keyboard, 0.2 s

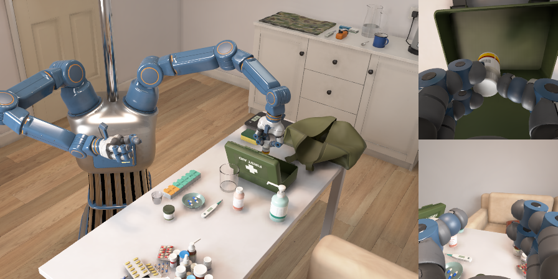R -241 826 1291, 90 -26 -36, -37 2 -93, 44, tips 0 -34 116, 15 33 117, -15 33 117. L 268 937 1525, -7 99 11, 80 12 -58, 11, tips 0 20 107, 17 -11 108, -19 -17 110. Camera 1108, 2 52 85, 100 -3 0

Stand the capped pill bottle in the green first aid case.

L> a1 f24 x11
